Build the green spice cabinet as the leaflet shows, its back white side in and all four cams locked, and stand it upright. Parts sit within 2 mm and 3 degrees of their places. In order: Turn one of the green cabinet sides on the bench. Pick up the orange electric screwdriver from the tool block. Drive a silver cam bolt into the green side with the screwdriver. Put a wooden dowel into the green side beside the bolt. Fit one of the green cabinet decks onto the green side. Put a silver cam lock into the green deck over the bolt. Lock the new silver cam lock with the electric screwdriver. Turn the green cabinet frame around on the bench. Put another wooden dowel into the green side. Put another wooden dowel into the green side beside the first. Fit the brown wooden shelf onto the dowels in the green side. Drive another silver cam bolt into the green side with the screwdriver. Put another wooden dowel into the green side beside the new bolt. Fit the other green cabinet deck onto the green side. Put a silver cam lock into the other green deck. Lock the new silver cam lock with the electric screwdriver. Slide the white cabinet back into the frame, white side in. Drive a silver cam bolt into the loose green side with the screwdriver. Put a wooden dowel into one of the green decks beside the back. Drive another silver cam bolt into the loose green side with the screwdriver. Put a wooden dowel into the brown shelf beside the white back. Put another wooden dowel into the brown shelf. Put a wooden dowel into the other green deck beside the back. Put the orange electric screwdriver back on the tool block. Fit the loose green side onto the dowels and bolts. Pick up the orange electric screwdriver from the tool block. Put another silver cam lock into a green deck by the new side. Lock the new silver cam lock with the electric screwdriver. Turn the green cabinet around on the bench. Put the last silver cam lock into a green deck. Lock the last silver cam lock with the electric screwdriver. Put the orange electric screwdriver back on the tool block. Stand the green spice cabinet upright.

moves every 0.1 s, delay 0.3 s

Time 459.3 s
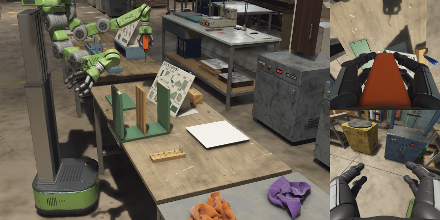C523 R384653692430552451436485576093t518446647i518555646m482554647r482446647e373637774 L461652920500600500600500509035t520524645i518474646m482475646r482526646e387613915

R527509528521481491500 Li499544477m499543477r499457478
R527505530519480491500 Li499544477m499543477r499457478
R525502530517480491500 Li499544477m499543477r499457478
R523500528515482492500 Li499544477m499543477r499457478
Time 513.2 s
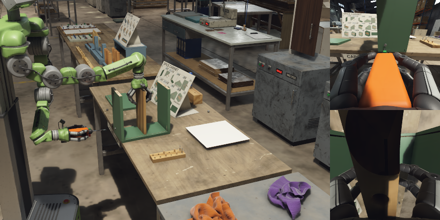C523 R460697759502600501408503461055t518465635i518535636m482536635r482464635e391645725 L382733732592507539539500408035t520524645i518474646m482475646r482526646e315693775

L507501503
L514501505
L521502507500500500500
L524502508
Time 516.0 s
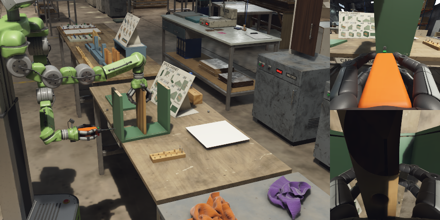C523 R460697759502600501408502461055t518465635i518535636m482536635r482464635e391644725 L394733736592507539539500408035t520524645i518473646m482475646r482525646e317694777

hold
hold
hold
hold
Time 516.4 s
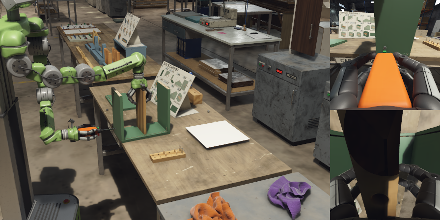C523 R460697759502600501408502461055t518465635i518535636m482536635r482464635e391644725 L394733736592507539539500408035t520524645i518473646m482475646r482526646e317694777

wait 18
L501501500501500501500
L495500497
L487500493
L480499491
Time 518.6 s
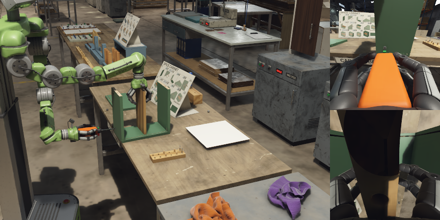C523 R460697759502600501408502461055t518465635i518535636m482536635r482464635e391644725 L394733736592507539539499408035t520524645i518473646m482475646r482526646e317694777

L483499492
L490500495500500501500
L497500498
hold
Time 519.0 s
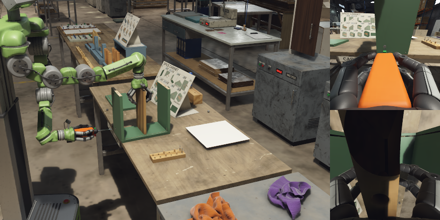C523 R460697760502600501408503461055t518465635i518535636m482536635r482464635e391645725 L388733733592507539539500408035t520524645i518473646m482475646r482526646e316694776

hold
hold
hold
hold
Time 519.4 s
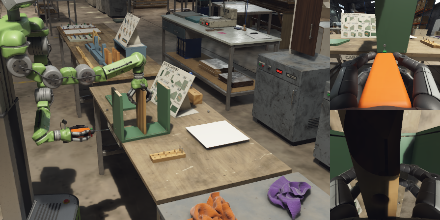C523 R460697760502600501408503461055t518465635i518535636m482536635r482464635e391645725 L385733732592507539539501408035t520524645i518473646m482475646r482526646e316693775

R499508501499499502500
R495510501497497504500
R495498502 L501500501500500500500
R494480502498498502500
R496463502
R497453501
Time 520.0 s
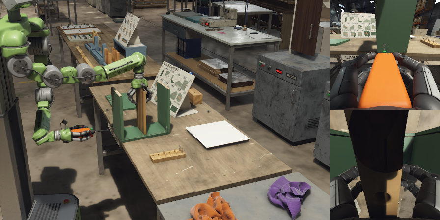C523 R460697760500600500409500459055t518465635i518535636m482536635r482464635e392643725 L385733732592507539539501408035t520524645i518473646m482475646r482526646e316693775

R497456499
R497461499
R498473499
R499483499
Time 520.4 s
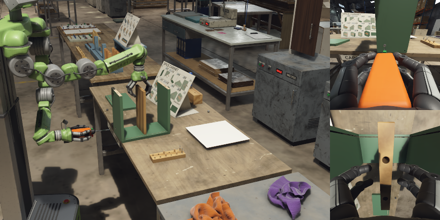C523 R459684760499600499410498457055t518465635i518535636m482536635r482464635e392635726 L386733732592507539539501408035t520524645i518473646m482475646r482526646e316693775

R499492499
hold
hold
hold
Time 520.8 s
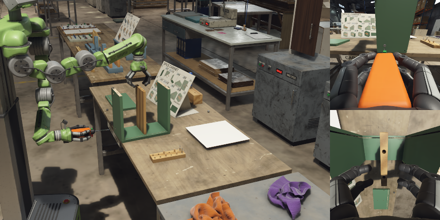C523 R459672760499600498410498457055t518465635i518535636m482536635r482464635e392625727 L385733732592507539539501408035t520524645i518473646m482475646r482526646e316693775

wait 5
R498500499
hold
hold
hold
Rt500498502i500502502m500502502r500498502
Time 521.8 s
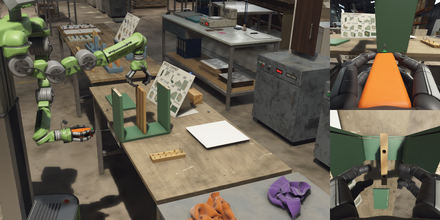C523 R459671760499600498410498457055t518465635i518535636m482536635r482464635e392625727 L385733732592507539539501408035t520524645i518473646m482475646r482526646e316693775

Rt500490507i500511507m500510507r500490507
Rt500476512i500524511m500523511r500476511
Rt500471510i500528510m500527510r500472510
Rt500475505i500523505m500523505r500477505
Rt500486500i500515500m500516500r500484500
Rt500492499i500508499r500492499
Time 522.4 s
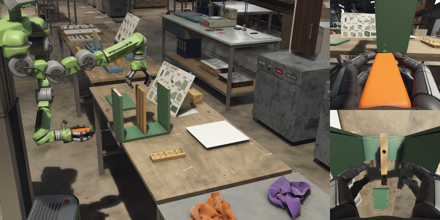C523 R459671760499600498410498457090t518448645i518553645m482553645r482447645e392625727 L385733732592507539539501408035t520524645i518473646m482475646r482526646e316693775

hold
hold
R498497500 L499497499
R498491500e501489501 L499490499e500491500
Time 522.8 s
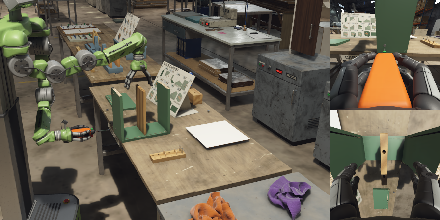C523 R459671760499600498410498457126t518427647i518573647m482573647r482426647e392625727 L385733732592507539539501408035t520524645i518473646m482475646r482526646e316693775

R498483500e501481500 L499483500e500483500
R499478499500500500500e502478500 L499479500e500479500
R498481499e502481500 L499481500e500480499
R498487499e501487500 L499487500e500486499
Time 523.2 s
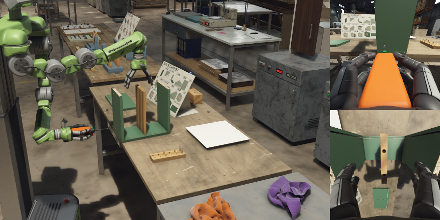C523 R459668760498600498410498457126t518426647i518574647m482574647r482426647e392623727 L386730732592507539539501408035t520524645i518473646m482475646r482526646e316692775

L499495500
hold
hold
hold
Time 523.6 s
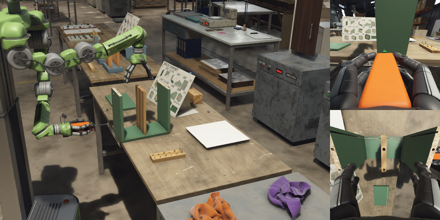C523 R459662760498600498410498457126t518426647i518574647m482574647r482426647e393615727 L385724732592507539539501408035t520524645i518473646m482475646r482526646e316684775

hold
L499497504499498500500
L501496510498494501500
L503494520496490502500
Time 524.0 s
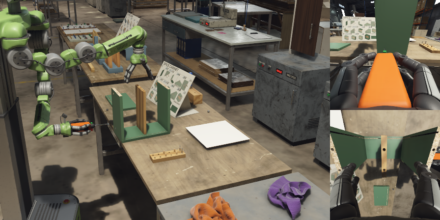C523 R459662760498600498410498457126t518426647i518574647m482574647r482426647e393615727 L386724732592507539539501408035t520524645i518473646m482475646r482526646e316684775

L505493528495486502500
L506491534494483502500
L507490538492480503500
L508488544491477503500
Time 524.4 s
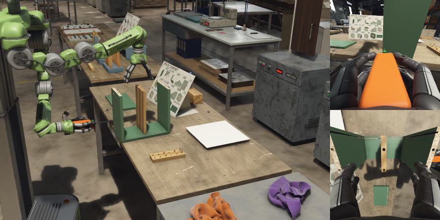C523 R459662760498600498410498457126t518426647i518574647m482574647r482426647e392615727 L387722739587511549549498413035t520524645i518473646m482475646r482526646e316683776

L509487550491474503500
L508486554490473503500
L506486555489473502500
L503486555490473501500
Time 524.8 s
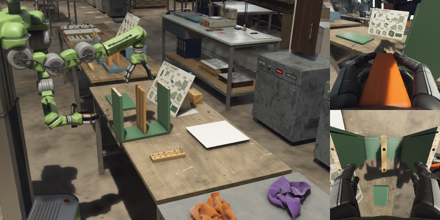C523 R459662760498600498410498457126t518426647i518574647m482574647r482426647e392615727 L390718758567522571574491433035t520524645i518473646m482475646r482526646e317681779

L501486554490474500500
L500486552490475499500
L499486550491476498500
L497487549492477498500
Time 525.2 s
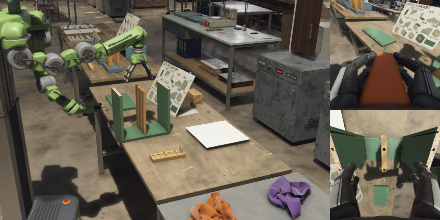C523 R459662760498600498410498457126t518426647i518574647m482574647r482426647e392615727 L392713783534536587594486470035t520524645i518473646m482475646r482526646e318678783

L496487548492478498500
L494487548492478497500
L492487548492478496500
L490487547492479496500
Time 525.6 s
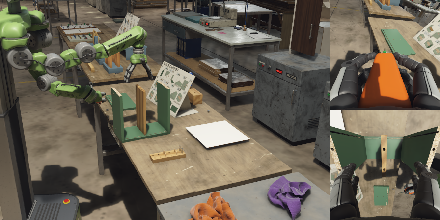C523 R459662760498600498410498457126t518426647i518574647m482574647r482426647e392615727 L391709805503549587598482507035t520524645i518473646m482475646r482526646e319675785

L489486546492479495500
L487487547493478495500
L486487547493479495500
L484486546493479494500
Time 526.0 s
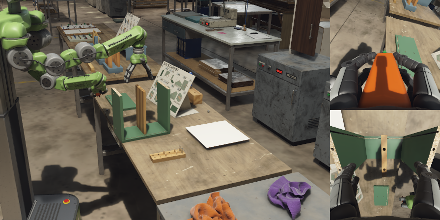C523 R459662760498600498410498457126t518426647i518574647m482574647r482426647e392615727 L387704826479560577589480540035t520524645i518473646m482475646r482526646e323673787

L482486546494478494500
L478486546494478493500
L475485546495478492500
L473485545495478492500
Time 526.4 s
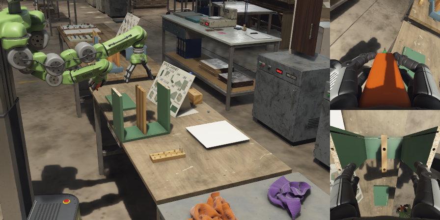C523 R459662760498600498410498457126t518426647i518574647m482574647r482426647e392615727 L380700846462571559569480569035t520524645i518473646m482475646r482526646e329670791

L471485545495478491500
R498499498 L468485546496477491500
L465485545496477491500
L461484544497476490500
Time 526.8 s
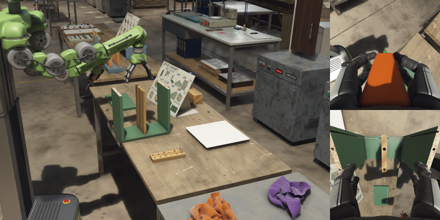C523 R459662760498600498410498457126t518426647i518574647m482574647r482426647e392615727 L369695866454580537540481590035t520524645i518473646m482475646r482526646e335664800

L457483542498476489500
L453482539499476489500
L450482538500476489500
L449483536501476489500
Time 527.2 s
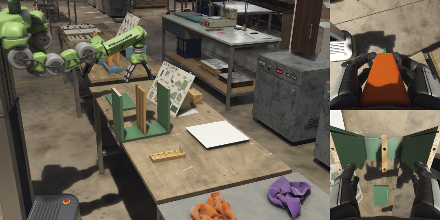C523 R459662761498600498410498457126t518426647i518574647m482574647r482426647e392615727 L354689886456589515503484599035t520524645i518473646m482475646r482526646e336656815

L448483533501477489500
L446482530502477489500
L444482526503477489500
L442482521504477490500
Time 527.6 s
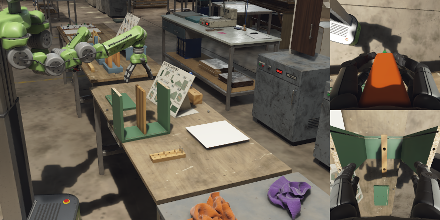C523 R459662760498600498410498457126t518426647i518574647m482574647r482426647e392615726 L333683902469595500465488593035t520524645i518473646m482475646r482526646e329647830

L440482518505477491500
L440482516505478490500
L443483515505479491500
L457486511504484493500
